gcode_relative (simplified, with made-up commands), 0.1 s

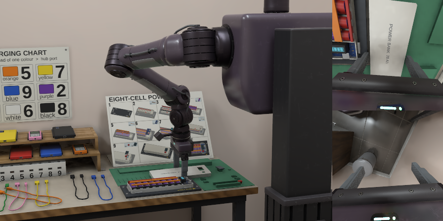R 559 -332 174, 0 0 -100, 90 43 0, 110. L 449 168 25, 12 -1 -99, 99 1 12, 86. Base. Camera -1245 680 576, 95 -26 -18, -27 -96 -1

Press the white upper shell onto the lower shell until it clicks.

T2 G91 G1 X0.0 Y0.0 Z0.0 A0.0 B0.0 C0.0 S68.5
